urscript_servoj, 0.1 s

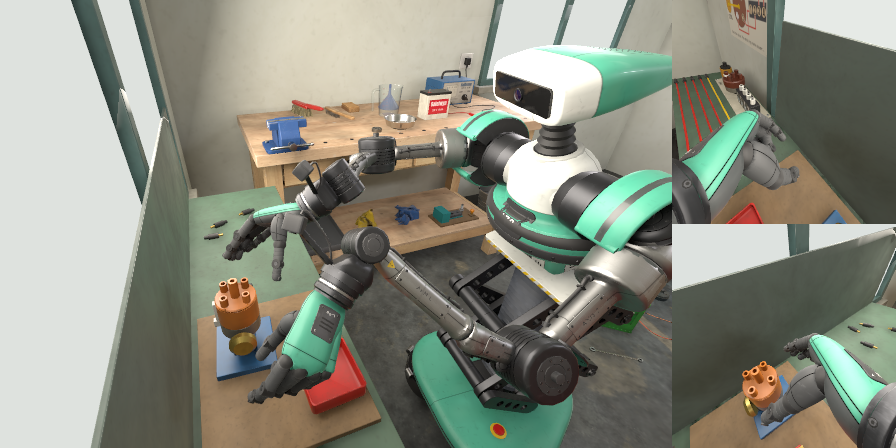R joints 101 15 -75 79 34 -80 124, 726 21 191, 51 47 -73, 68 -74 0, 96, tips 15 -11 123, 21 104 125, 4 105 125, -12 105 122, -28 104 103. L joints 68 16 -25 88 -7 -95 101, 735 234 172, 65 -17 -74, -26 -97 0, 29, tips 15 -16 125, 15 -77 125, 6 -44 74, -10 -40 66, -21 -39 60. Torso joints 142. Base. Camera 714 531 587, -23 -81 -54, -96 27 0
servoj([1.7668, 0.2677, -1.3097, 1.3794, 0.5876, -1.3950, 2.1630]) # right
rq_move(0) # right
set_thumb([0.015, -0.011, 0.123]) # right
set_index([0.021, 0.104, 0.125]) # right
set_middle([0.004, 0.105, 0.125]) # right
set_ring([-0.012, 0.105, 0.122]) # right
set_little([-0.028, 0.104, 0.103]) # right
servoj([1.1948, 0.2843, -0.4398, 1.5289, -0.1289, -1.6640, 1.7632]) # left
rq_move(178) # left
set_thumb([0.015, -0.016, 0.125]) # left
set_index([0.015, -0.077, 0.125]) # left
set_middle([0.006, -0.044, 0.074]) # left
set_ring([-0.010, -0.040, 0.066]) # left
set_little([-0.021, -0.039, 0.060]) # left
set_torso([0.142])
set_base([0.000, 0.000, 0.0000])

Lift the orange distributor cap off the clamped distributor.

servoj([1.7605, 0.2180, -1.3329, 1.2938, 0.5758, -1.3472, 2.1649]) # right
rq_move(10) # right
set_thumb([0.015, -0.007, 0.124]) # right
set_index([0.021, 0.099, 0.126]) # right
set_middle([0.004, 0.100, 0.125]) # right
set_ring([-0.012, 0.100, 0.122]) # right
set_little([-0.028, 0.101, 0.104]) # right
servoj([1.1945, 0.2843, -0.4397, 1.5271, -0.1285, -1.6624, 1.7634]) # left
rq_move(179) # left
set_thumb([0.015, -0.017, 0.124]) # left
set_index([0.014, -0.077, 0.125]) # left
set_ring([-0.010, -0.041, 0.067]) # left
set_base([0.000, 0.000, 0.0001])
